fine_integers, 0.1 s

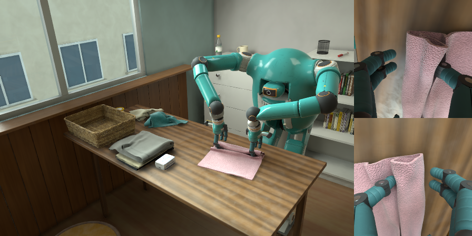R 449 -141 790, -25 -6 -97, -95 -18 26, 54, tips 0 -36 145, 12 35 146, -12 35 147. L 413 48 791, -26 -5 -96, 95 19 -27, 54, tips 0 36 146, 12 -35 147, -12 -35 147. Base. Camera 1603 653 1557, -66 -64 -40, -67 74 -6
44926,-14149,79025,22539,-18587,-2297,5371,0,-3585,14525,1152,3527,14623,-1151,3466,14666,41302,4813,79090,-18774,-22817,3128,5359,0,3585,14559,1151,-3492,14679,-1152,-3476,14665,0,0,0

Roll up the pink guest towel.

45292,-13980,79212,23198,-19134,-1469,5614,0,-3767,14528,1151,3582,14674,-1152,3568,14650,41691,4897,79135,-19200,-23347,1979,5670,0,3709,14530,1151,-3590,14687,-1151,-3588,14674,9,-4,0
